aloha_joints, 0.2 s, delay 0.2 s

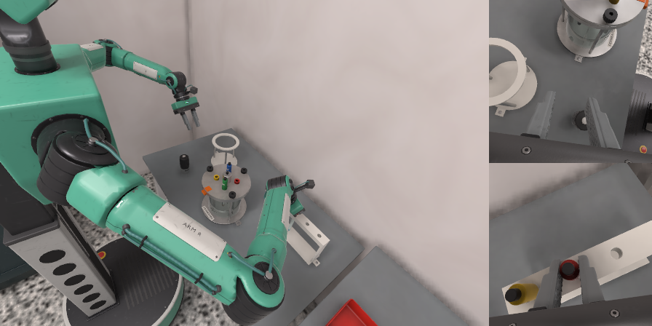R joints 56 55 -76 97 -145 59 66, 685 -366 173, 59 -12 -80, -20 -98 0, 19. L joints 65 64 -79 123 -92 54 -25, 488 183 274, 12 -56 -82, -98 -21 -1, 36. Torso joints 734. Base. Camera 132 -666 895, 47 57 -67, 83 -54 12
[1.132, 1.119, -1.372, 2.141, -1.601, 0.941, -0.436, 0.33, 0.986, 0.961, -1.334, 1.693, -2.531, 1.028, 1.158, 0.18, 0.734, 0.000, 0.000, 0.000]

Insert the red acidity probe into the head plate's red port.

[1.134, 1.120, -1.370, 2.143, -1.599, 0.943, -0.436, 0.33, 1.065, 0.996, -1.324, 1.759, -2.455, 1.102, 1.128, 0.11, 0.733, 0.000, 0.000, 0.000]
